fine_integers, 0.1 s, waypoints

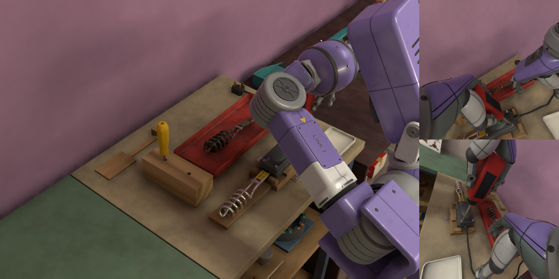R 487 -263 983, 0 1 -100, 60 80 1, 78, tips 15 0 124, 23 94 126, 6 94 125, -10 40 66. L 450 -149 1063, 4 2 -100, -98 -20 -4, 35, tips 13 -23 124, 22 -72 125, 5 -74 125, -13 -64 121. Base. Camera -154 909 1926, 51 -57 -64, -74 -68 2
48659,-26280,98295,-9996,-29765,-136,7846,1473,9,12405,2332,9357,12554,615,9353,12502,-1015,4025,6594,45037,-14855,106330,-24073,19548,-218,3514,1256,-2297,12374,2196,-7192,12540,543,-7430,12523,-1310,-6431,12107,0,0,0

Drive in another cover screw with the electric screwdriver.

48541,-26180,98229,-10113,-29773,-139,7809,1475,39,12408,2332,9395,12474,616,9416,12509,-1013,4025,6604,45037,-14855,106330,-24035,19559,-183,1949,2723,-7904,8970,2009,-3691,11101,544,-5337,11790,-1201,-6557,12150,41,4,-2
